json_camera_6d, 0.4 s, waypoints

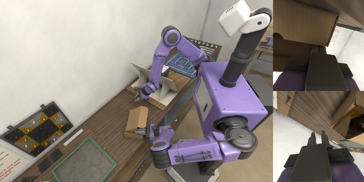R 2 61 1095, -51 45 73, 20 89 -40, 22. L 3 281 966, -97 5 24, -12 75 -65, 6. Base. Camera 976, -9 -69 -72
{"right": {"position": [0.002, 0.061, 1.095], "rotation": [0.833, 0.058, 0.551, 0.205, 0.892, -0.403], "gripper": 0.022}, "left": {"position": [0.003, 0.281, 0.966], "rotation": [0.213, 0.659, 0.721, -0.123, 0.751, -0.649], "gripper": 0.006}, "base": [0.000, 0.000, 0.000]}

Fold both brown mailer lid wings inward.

{"right": {"position": [-0.006, 0.061, 1.090], "rotation": [0.851, 0.028, 0.524, 0.234, 0.874, -0.426], "gripper": 0.022}, "left": {"position": [0.003, 0.282, 0.966], "rotation": [0.218, 0.657, 0.722, -0.123, 0.752, -0.648], "gripper": 0.003}, "base": [0.000, 0.000, -0.001]}
